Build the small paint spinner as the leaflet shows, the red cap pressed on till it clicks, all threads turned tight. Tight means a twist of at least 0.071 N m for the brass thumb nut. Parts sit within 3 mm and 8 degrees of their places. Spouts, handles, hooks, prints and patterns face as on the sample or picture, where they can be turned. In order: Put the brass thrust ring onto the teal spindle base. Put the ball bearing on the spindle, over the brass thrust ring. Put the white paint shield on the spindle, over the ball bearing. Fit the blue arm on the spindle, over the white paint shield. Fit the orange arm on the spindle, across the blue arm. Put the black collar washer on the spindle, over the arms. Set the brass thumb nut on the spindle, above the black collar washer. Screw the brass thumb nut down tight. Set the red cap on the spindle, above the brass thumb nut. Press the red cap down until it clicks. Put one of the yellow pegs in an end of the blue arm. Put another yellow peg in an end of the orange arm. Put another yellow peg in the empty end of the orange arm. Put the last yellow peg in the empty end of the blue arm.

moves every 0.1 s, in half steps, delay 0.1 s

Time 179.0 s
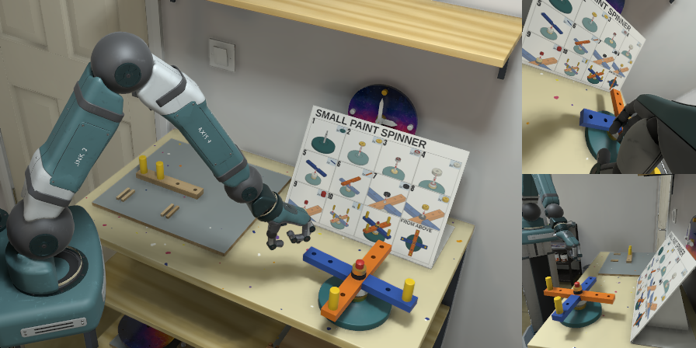C535 R517746536500600500592500539015t517526606i517568607m506544574e444621502

R430502593500474500500
R429502594500474500500
R427502593502474501500
R427504593502474501500
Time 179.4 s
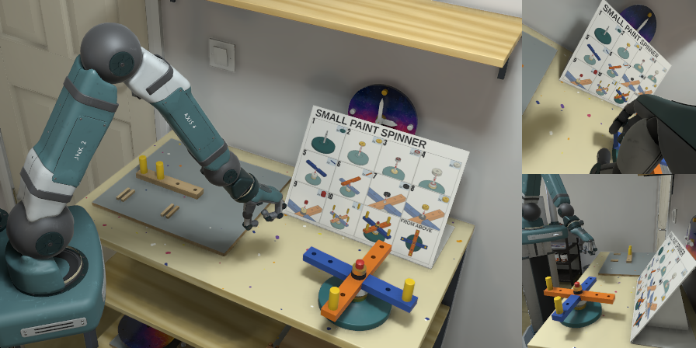C535 R503746554500600500583500556015t517526606i517568607m506544574e439620508

R428504592500474500500
R428506592500474500500
R427506593502474501500
R427506593502474501500
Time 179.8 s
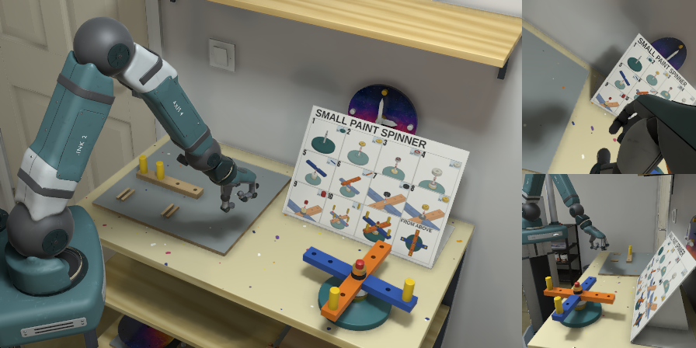C535 R488747572500600500571500571015t517526606i517568607m506544574e435621516

R427508593500474500500
R428508592500474500500
R426510591502476501500
R426510591502478501500
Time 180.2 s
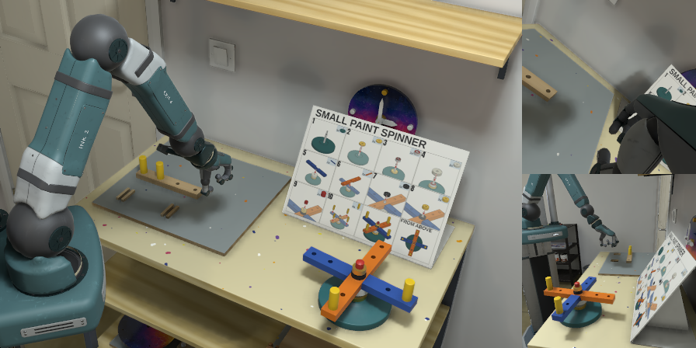C535 R474749591500600499556500583015t517526606i517568607m506544574e432624524

R426512591502478501500
R426512591500478500500
R427514589500478500500
R427516589502480501500
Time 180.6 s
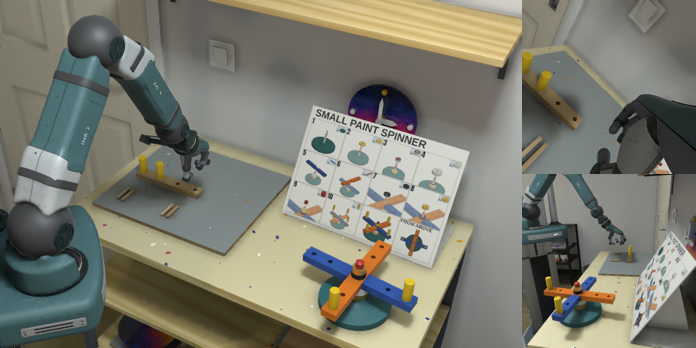C535 R460751609500600499542501591015t517526606i517568607m506544574e428629534

R428518587502482501500
R428522587502482501500
R429526586502482501500
R432534582500484500500
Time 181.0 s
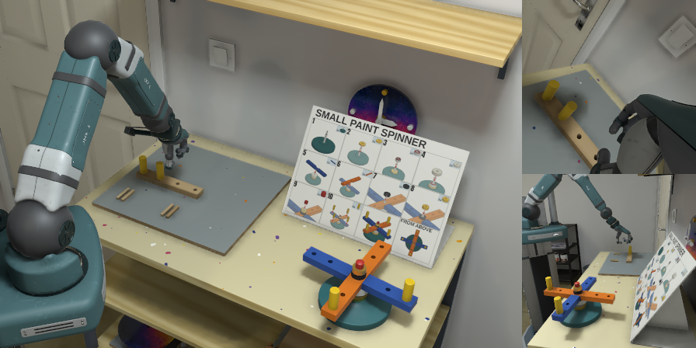C535 R445755627500600499529501596015t517526606i517568607m506544574e423637545

R444538566502488501500
R462540545502492501500
R478530524503496499500
hold
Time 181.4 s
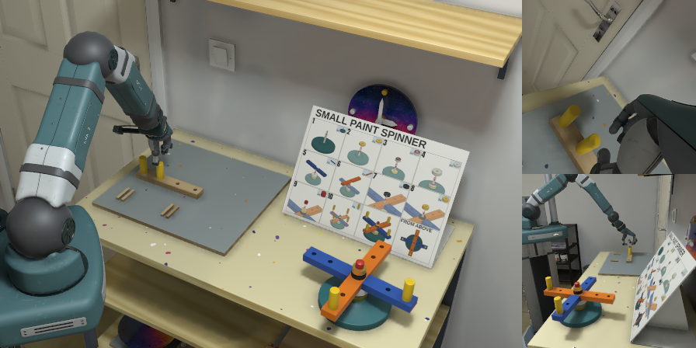C535 R435763640500600499522501598015t517526606i517568607m506544574e420646553

R497502501
R500500500500500500500
R500500500
hold
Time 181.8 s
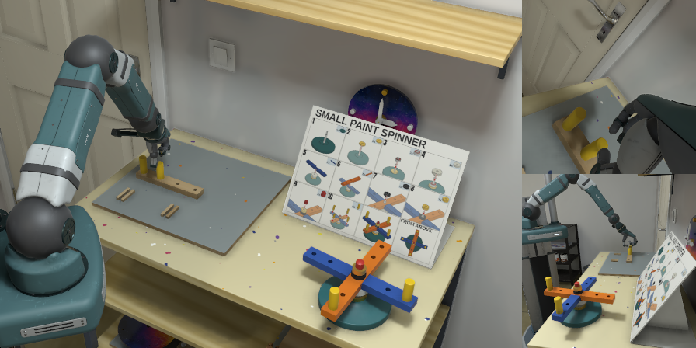C535 R435764640500600500521500598015t517526606i517568607m506544574e420646553

R500504500
R500516500
R500526500
R500530500
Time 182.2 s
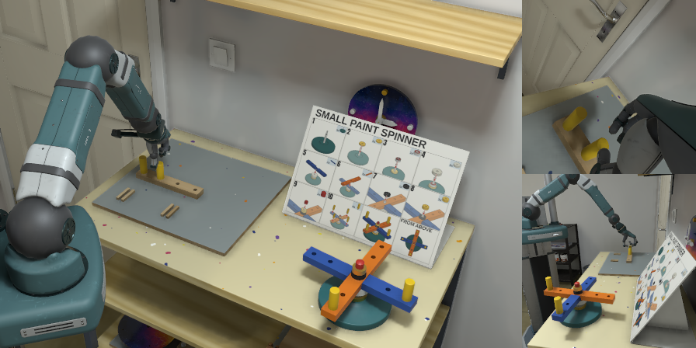C535 R435766640500600500521500598015t517526606i517568607m506544574e420648554

R501522498
hold
hold
hold
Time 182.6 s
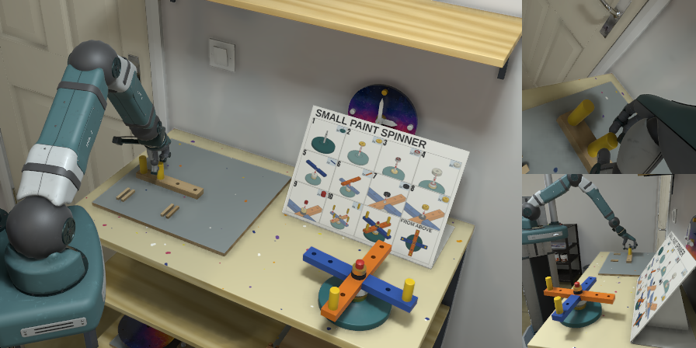C535 R435770640500600500521500598015t517526606i517568607m506544574e421650556

R500500500t500505500i500495500
hold
Ri501495500
Ri501495500
Rt500498500i500499500
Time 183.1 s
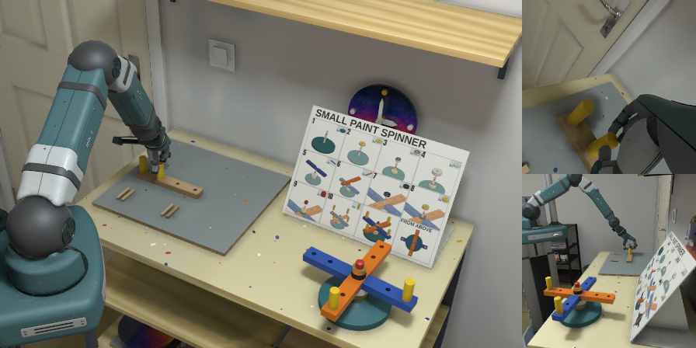C535 R435770640500600500521500598009t517530606i518564608m506544574e421650556

Rt500499499i500498499m500500499
Rt500502499i500497498m500500497
Rt501505498i501496498
Rm500500497
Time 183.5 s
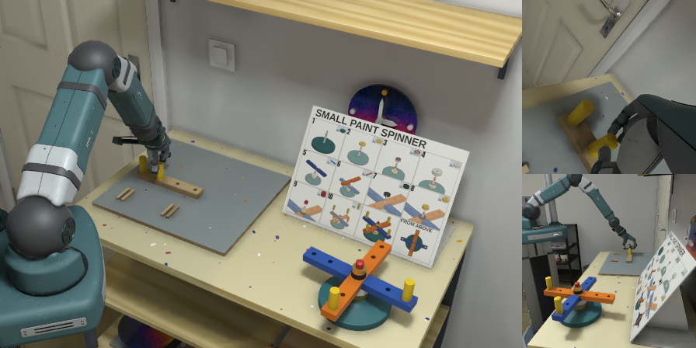C535 R435770640500600500521500598008t517529606i518562607m506544572e421650556

Rt501505498i501494498m500500497
R500492500m500500497
R500478500m500500497
R505462496t499504498m500500497
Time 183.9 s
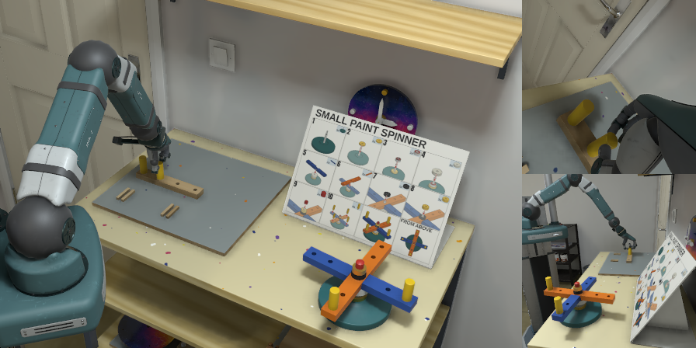C535 R435769640500600500521500598007t518531606i518562608m506544569e420649555

R514454490500502500500
R536450477500508500500m500500497
R561452463500512500500
R580458449500516500500
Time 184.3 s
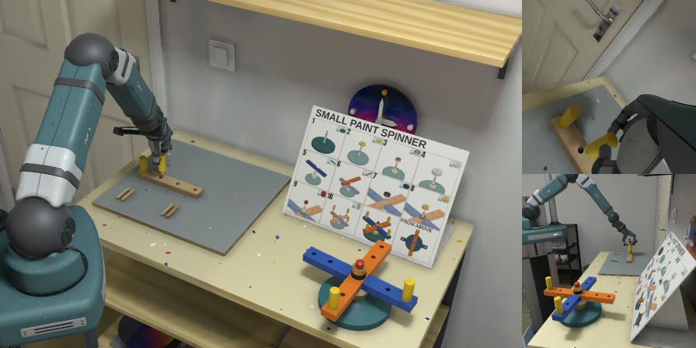C535 R440760637500600500525500597007t518531606i518562608m506544565e422641549

R590466443500518500500t500504498m500501498
R594474441499520502500
R594478441497520501500
R596480442500520500500
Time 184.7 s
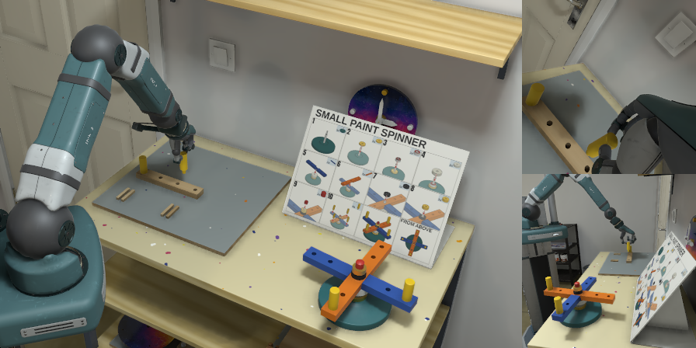C535 R458753626500600500538500593008t518531606i518562608m506545563e429635541

R597482440500520500500
R598486439500522500500
R598486439500522500500
R597488440500520500500
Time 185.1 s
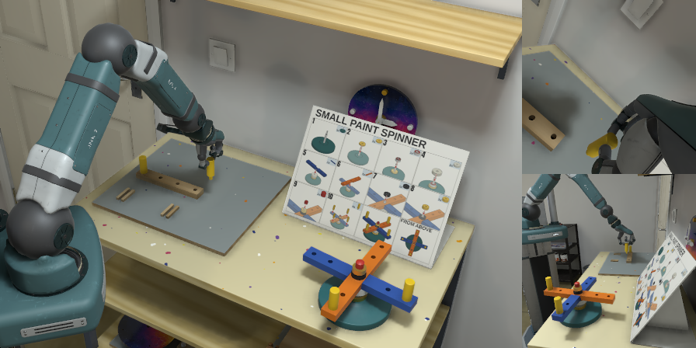C535 R477750614500600500551500586008t518531606i518562608m506545563e436632534

R598490439498520499500
R598490439500520500500
R598490439500522500500
R598490439500522500500
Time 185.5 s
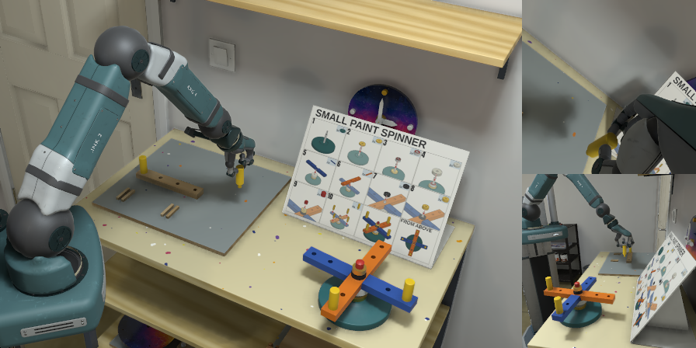C535 R497747602500600500564500577008t518531606i518562608m506545563e443632528

R596492438500520500500
R596494438498520499500
R596496438500520500500
R598496439500520500500
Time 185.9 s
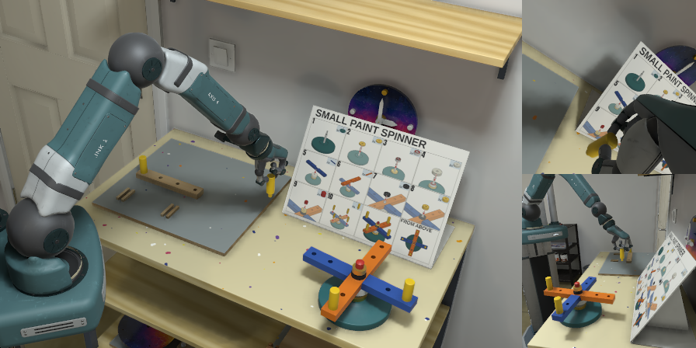C535 R516746590499600500575501567008t518531606i518562608m506545563e450634524

R596496438500518500500
R597496436499518497500
R597498436501518498500
R596500438500518500500
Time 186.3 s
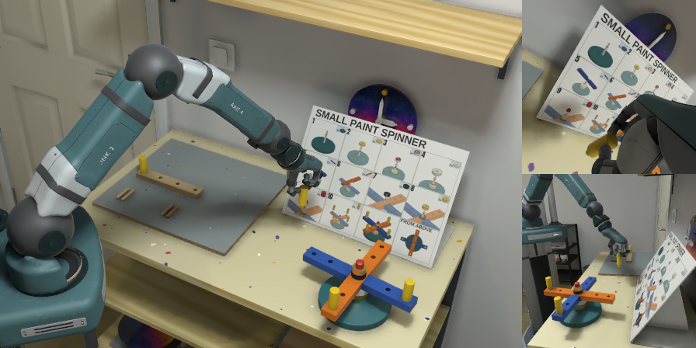C535 R536745577500600500583500556008t518531606i518562608m506545563e458638519

R596500438500518500500
R596502438501516498500
R593502438499516497500
R593506438500514500500
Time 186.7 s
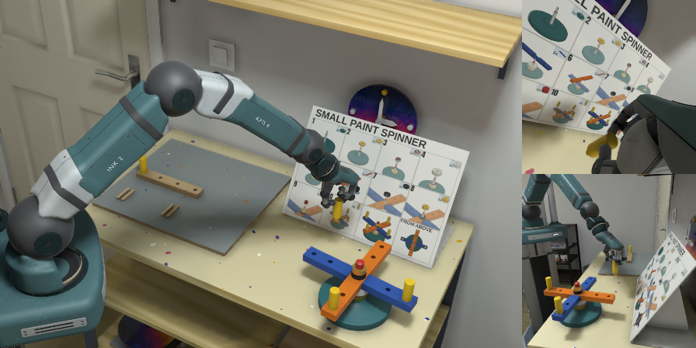C535 R556746565499600500589500545008t518531606i518562608m506545563e467645515

R592508440500514500500
R581514447501512498500
R561518460501510498500
R537514476
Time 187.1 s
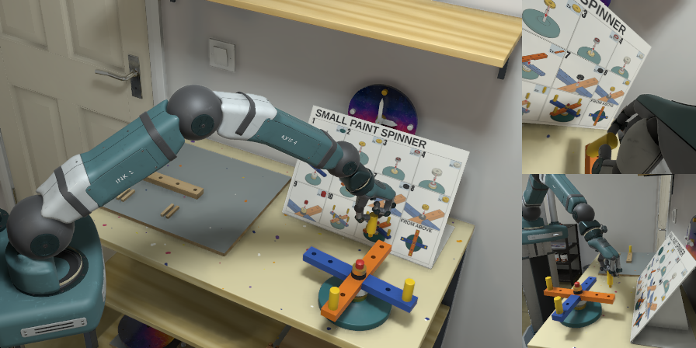C535 R573748554499600500593501536008t518531606i518562608m506545563e476655511

R515508488
hold
hold
hold
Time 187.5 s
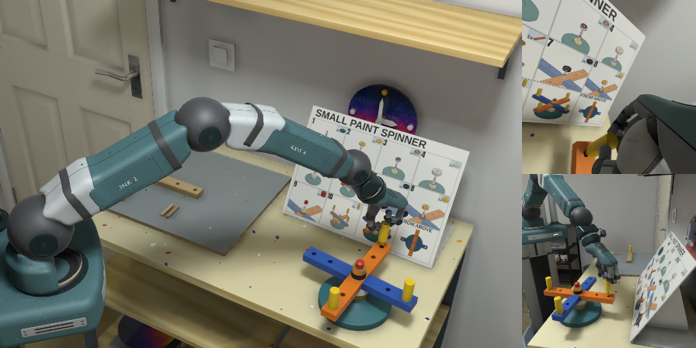C535 R576749552500600500594500534008t518531606i518562608m506545563e477656511

R500504500500500500500
R500508500
R500510500
R502508501
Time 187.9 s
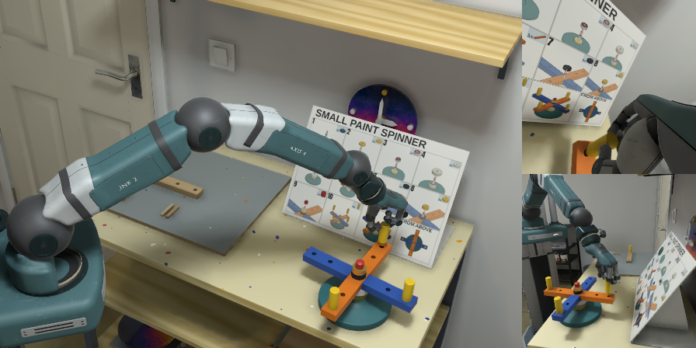C535 R576751552500600500594500534008t518531606i518562608m506545563e477657511

R500508500
R500506500
R500504500
hold
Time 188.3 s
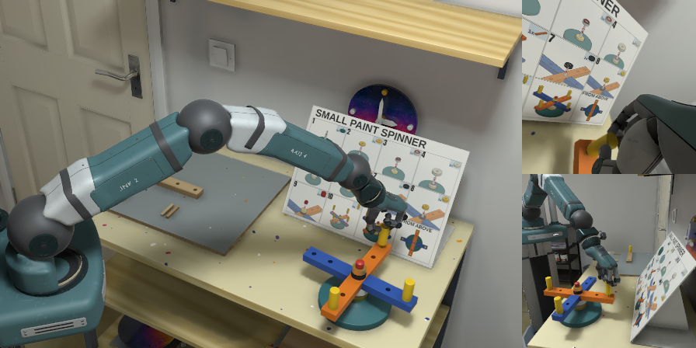C535 R576752552500600500594500534008t518531606i518562608m506545563e478658511

hold
hold
R500508500
R500514500
R500514500
